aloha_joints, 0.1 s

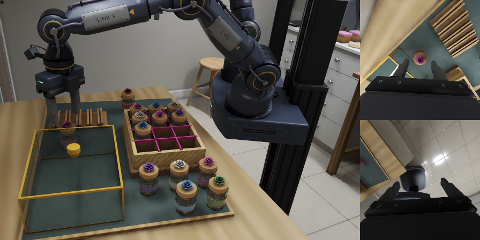R joints -12 13 11 91 -21 85 26, 414 -164 1124, 0 0 -100, 0 -100 0, 110. L joints 13 44 -13 53 -10 77 -47, 578 436 972, 0 0 -100, -45 -89 0, 60. Torso joints 510. Base. Camera 266 1158 1384, 2 -87 -48, -100 -6 7
[0.226, 0.775, -0.218, 0.916, -0.177, 1.336, -0.815, 0.54, -0.209, 0.219, 0.184, 1.591, -0.364, 1.481, 0.451, 1.00, 0.510, 0.000, 0.000, 0.000]

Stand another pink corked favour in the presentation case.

[0.226, 0.774, -0.218, 0.930, -0.178, 1.321, -0.814, 0.54, -0.209, 0.220, 0.184, 1.590, -0.364, 1.481, 0.451, 1.00, 0.510, 0.000, 0.000, 0.000]
